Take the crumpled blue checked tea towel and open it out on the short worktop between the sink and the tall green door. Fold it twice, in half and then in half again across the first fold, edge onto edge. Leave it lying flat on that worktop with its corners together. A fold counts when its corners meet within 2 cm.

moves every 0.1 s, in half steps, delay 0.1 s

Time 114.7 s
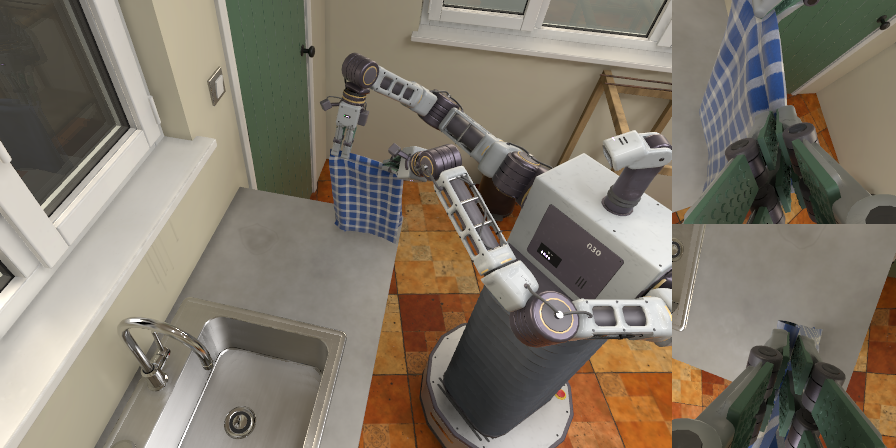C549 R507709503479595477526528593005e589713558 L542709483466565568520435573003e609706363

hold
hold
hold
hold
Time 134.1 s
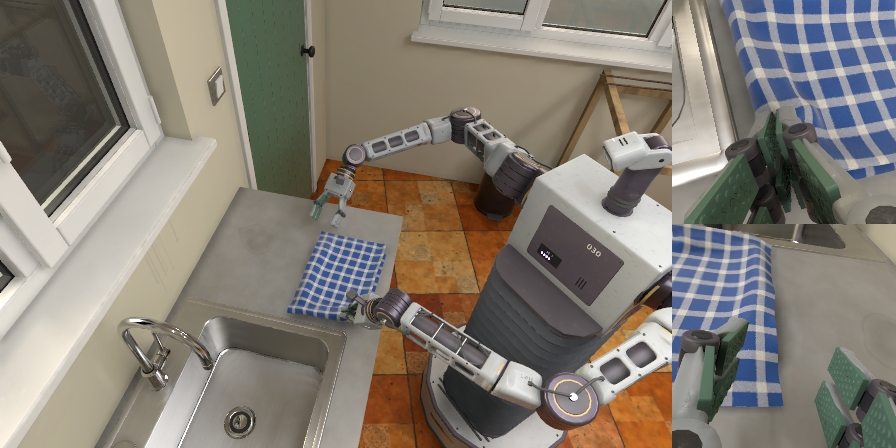C549 R495779501458550424413503550066e617734566 L513785411459582540528470591003e620735331

R515512531487482513500e497550484
R512506517493488509500e493526491
Re492506497
hold
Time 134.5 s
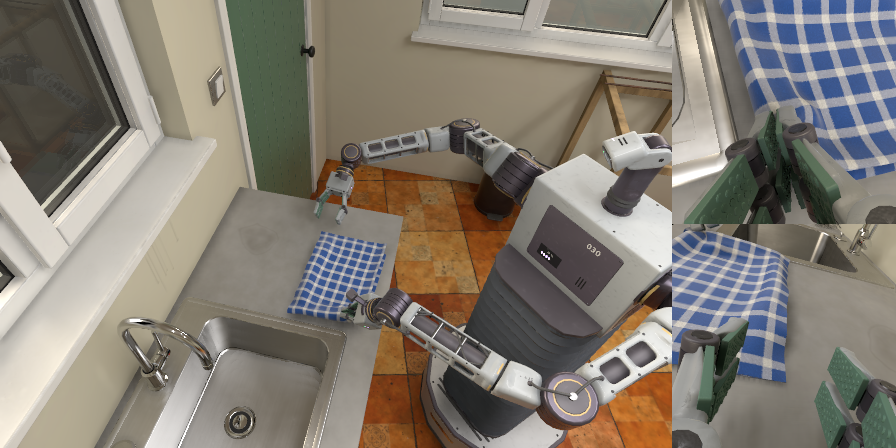C549 R498782507465540416408500538066e618743563 L513785411459582540528470591003e620735331

hold
hold
Re490490501
Re488478505
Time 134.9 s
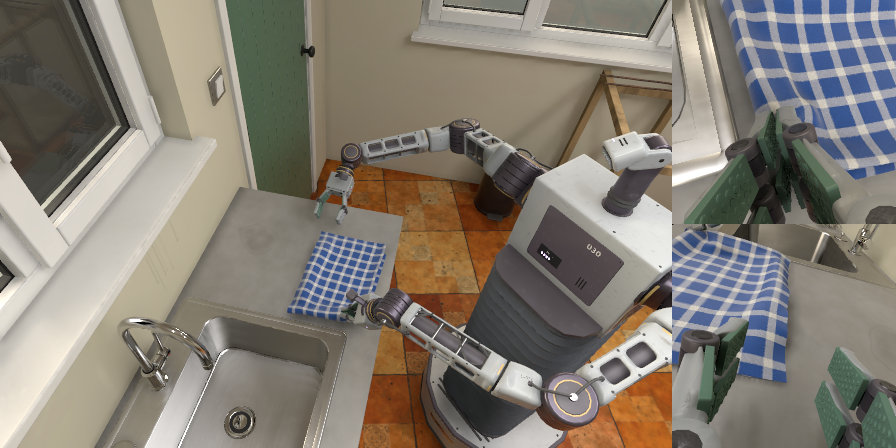C549 R498782507465541416408500539066e618743563 L513785411459582540528469591003e620735331

Re487472507
R504496500e489470507
Re486472505
Re484474503
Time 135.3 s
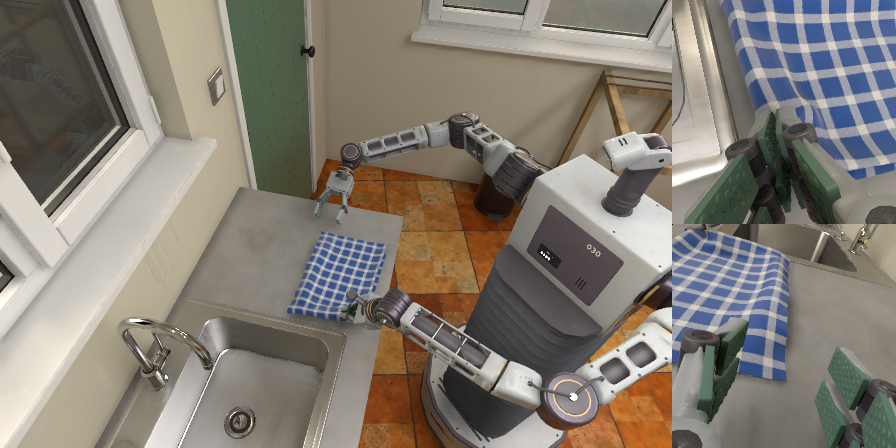C549 R498782507465541416408500539066e617738565 L513785411459582540528469591003e620735331

Re484472503
Re484472503
Re486472503
hold
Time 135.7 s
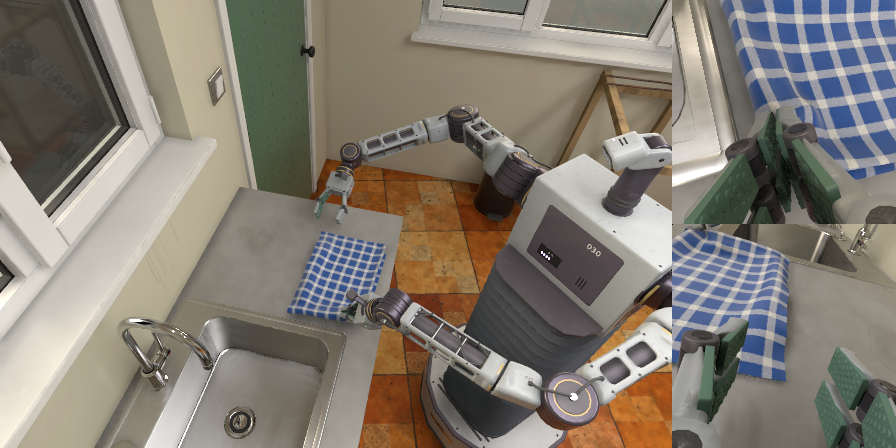C549 R498782507465541416408500539066e616732566 L513785411459582540528470591003e620735331

Re486476501
R502496500e480472500
Re482474500
Re484476499
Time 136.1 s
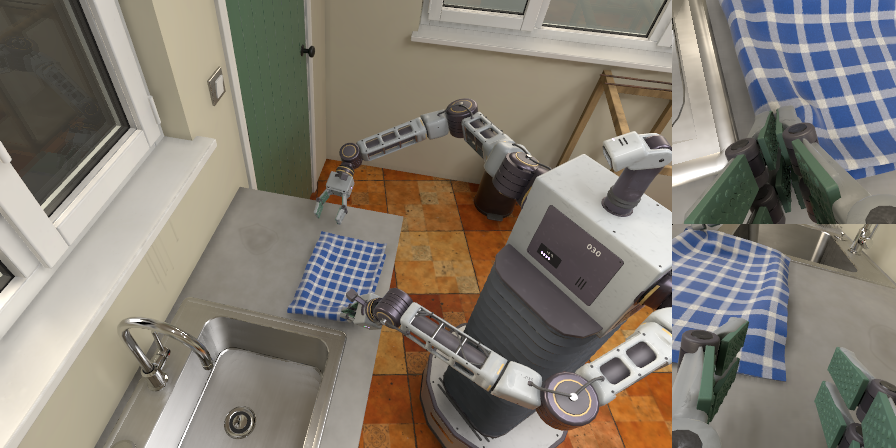C549 R497782507465541416408500538066e614727567 L513784411459582540528469591003e620735331

hold
Re488480499
hold
Re484484498
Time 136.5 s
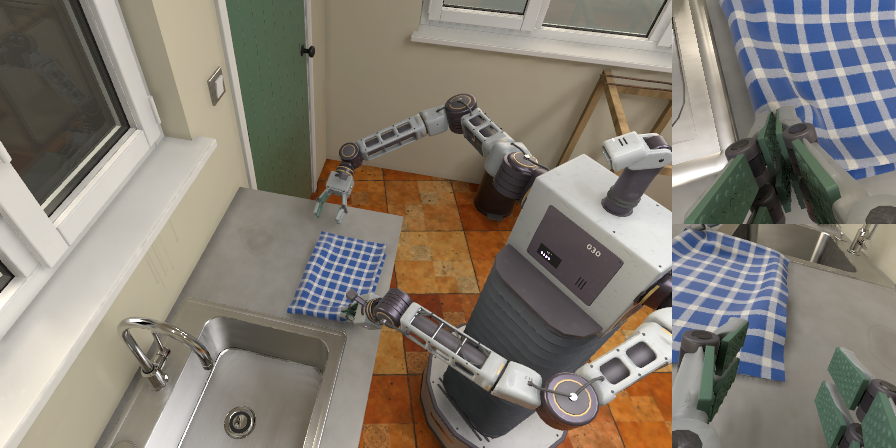C549 R498782507465541416408500538066e613723567 L513785411459582540528470591003e620735331

R500494496500494500500
R495494488502486498500e461502490
R490494481504476498500e444508483
R486494477504470498500
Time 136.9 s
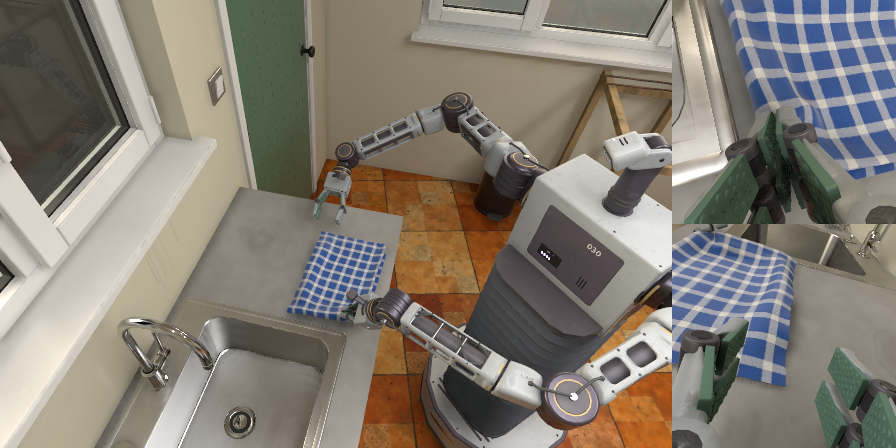C549 R497782505471542414405500532066e609721566 L513785411459582540528470591003e620735331

R484492475504466498500
R486494475504466498500
R488494479504472500500
R495494486504482500500
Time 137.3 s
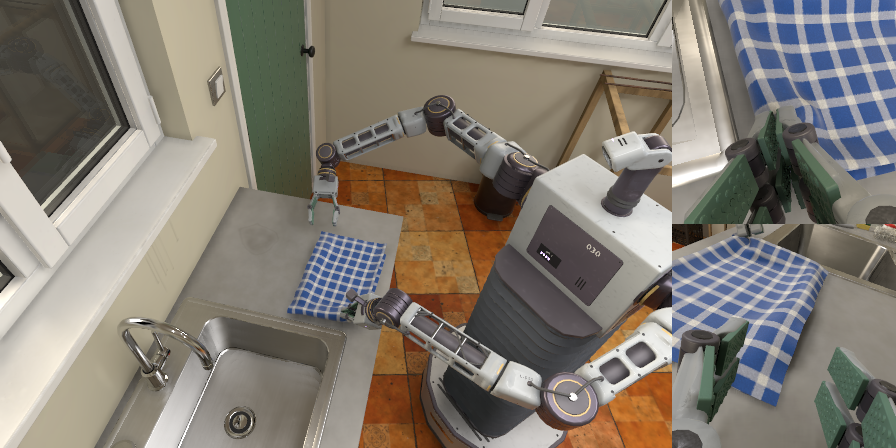C549 R493781500494544411400502508066e593720560 L513785411459582540528470591003e620735331

R499494492502488500500
R499494494502490500500
R497492494502490500500
R497494492502490500500
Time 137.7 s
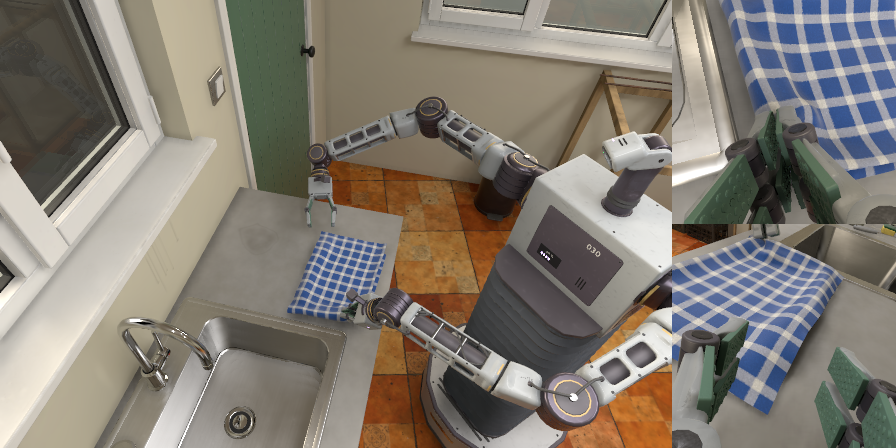C549 R491781499503546411400502498066e586719556 L513784411459582540528470591003e620735331

R497496490502490500500
R493496485502482500500e450504462 Le497502510
R488494479502472498500
R485494471504462498500
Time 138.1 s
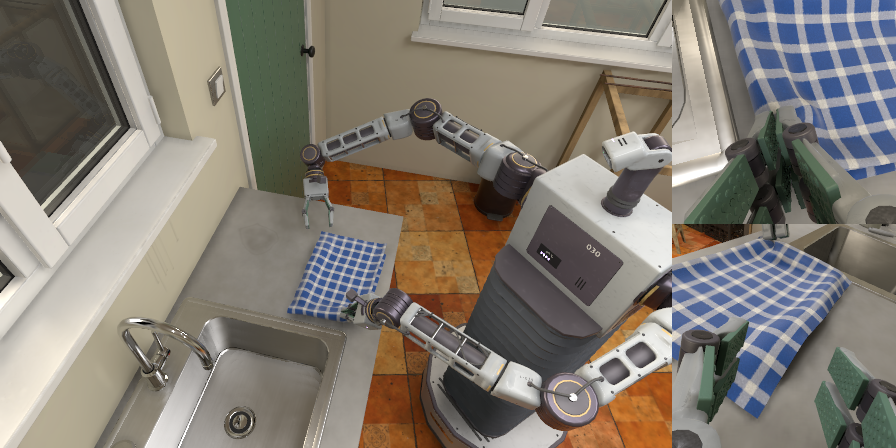C549 R490780497511547412401502489066e580718552 L513785411459582540528469591003e620735331

R481496466504456498500
R483494469504462498500e415530405
R486492477506468497500e431530406
R492492481504472498500e439532405
